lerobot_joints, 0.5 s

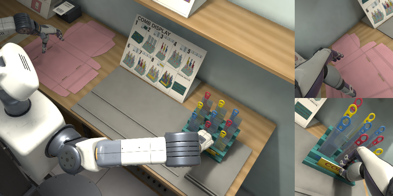R joints -42 129 -14 112 150 34 -22, 521 -467 80, 30 -5 -95, 95 -8 30, 0, tips 15 39 124, 24 51 125, 7 53 124, -10 43 56, -22 41 51. L joints 89 91 -90 124 66 -59 40, 468 391 179, 0 0 -100, -100 0 0, 96, tips 15 12 123, 21 -106 124, 4 -106 125, -13 -107 122, -28 -104 102. Torso joints 681. Camera -146 -618 1272, 48 33 -81, 61 -79 4
{"right_j1.pos": -42.1, "right_j2.pos": 128.5, "right_j3.pos": -14.3, "right_j4.pos": 111.5, "right_j5.pos": 150.1, "right_j6.pos": 33.6, "right_j7.pos": -21.8, "right_grip.pos": 0, "right_thumb_x.pos": 14.8, "right_thumb_y.pos": 39.1, "right_thumb_z.pos": 123.6, "right_index_x.pos": 24.0, "right_index_y.pos": 50.9, "right_index_z.pos": 125.2, "right_middle_x.pos": 6.7, "right_middle_y.pos": 52.5, "right_middle_z.pos": 123.8, "right_ring_x.pos": -9.8, "right_ring_y.pos": 43.1, "right_ring_z.pos": 56.2, "right_little_x.pos": -21.7, "right_little_y.pos": 41.4, "right_little_z.pos": 51.3, "left_j1.pos": 89.0, "left_j2.pos": 90.8, "left_j3.pos": -90.3, "left_j4.pos": 124.2, "left_j5.pos": 66.5, "left_j6.pos": -58.8, "left_j7.pos": 40.0, "left_grip.pos": 100, "left_thumb_x.pos": 15.1, "left_thumb_y.pos": 12.0, "left_thumb_z.pos": 123.1, "left_index_x.pos": 21.1, "left_index_y.pos": -105.6, "left_index_z.pos": 124.2, "left_middle_x.pos": 4.0, "left_middle_y.pos": -106.2, "left_middle_z.pos": 125.3, "left_ring_x.pos": -12.6, "left_ring_y.pos": -106.9, "left_ring_z.pos": 121.5, "left_little_x.pos": -28.1, "left_little_y.pos": -104.4, "left_little_z.pos": 102.2, "t1.pos": 680.5}

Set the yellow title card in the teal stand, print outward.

{"right_j1.pos": -42.1, "right_j2.pos": 126.2, "right_j3.pos": -13.4, "right_j4.pos": 110.7, "right_j5.pos": 148.0, "right_j6.pos": 31.8, "right_j7.pos": -20.6, "right_grip.pos": 0, "right_thumb_x.pos": 15.9, "right_thumb_y.pos": 49.4, "right_thumb_z.pos": 120.6, "right_index_x.pos": 21.9, "right_index_y.pos": 44.7, "right_index_z.pos": 123.2, "right_middle_x.pos": 6.1, "right_middle_y.pos": 48.0, "right_middle_z.pos": 121.4, "right_ring_x.pos": -10.0, "right_ring_y.pos": 43.3, "right_ring_z.pos": 56.1, "right_little_x.pos": -21.2, "right_little_y.pos": 41.0, "right_little_z.pos": 51.6, "left_j1.pos": 89.0, "left_j2.pos": 90.8, "left_j3.pos": -90.3, "left_j4.pos": 124.2, "left_j5.pos": 66.4, "left_j6.pos": -58.9, "left_j7.pos": 40.1, "left_grip.pos": 100, "left_thumb_x.pos": 15.0, "left_thumb_y.pos": 12.0, "left_thumb_z.pos": 123.1, "left_index_x.pos": 21.1, "left_index_y.pos": -105.6, "left_index_z.pos": 124.2, "left_middle_x.pos": 4.0, "left_middle_y.pos": -106.2, "left_middle_z.pos": 125.3, "left_ring_x.pos": -12.6, "left_ring_y.pos": -106.9, "left_ring_z.pos": 121.5, "left_little_x.pos": -28.1, "left_little_y.pos": -104.4, "left_little_z.pos": 102.2, "t1.pos": 680.5}
